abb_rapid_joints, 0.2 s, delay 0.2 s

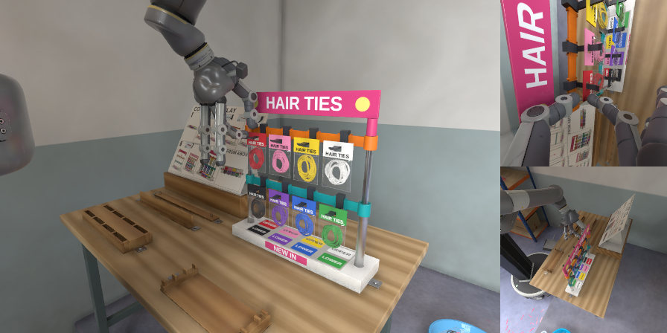R joints 68 64 79 125 -137 87 -109, 614 -154 297, 46 -39 -80, -71 39 -59, 12, tips 0 -19 176, 30 124 158, 0 16 178, -30 124 157. Torso joints 869. Base. Camera -41 -343 375, 93 26 -25, 26 -96 -1
MoveAbsJ [67.7,64.2,79.4,124.9,-137.4,86.7,-109.0], vmax, fine, tool0;
g_MoveTo 12.3;
Set_thumb [0.0,-19.1,175.8];
Set_index [30.3,123.8,157.6];
Set_middle [0.0,16.5,178.0];
Set_ring [-30.3,124.4,157.3];
Set_torso [869.2];
Set_base [0.0,0.0,0.0];

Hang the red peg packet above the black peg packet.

MoveAbsJ [68.6,61.7,83.4,131.6,-136.3,91.0,-105.8], vmax, fine, tool0;
g_MoveTo 12.6;
Set_thumb [0.0,-18.7,175.7];
Set_index [30.3,123.9,157.8];
Set_middle [0.0,16.6,178.0];
Set_ring [-30.3,125.2,156.5];
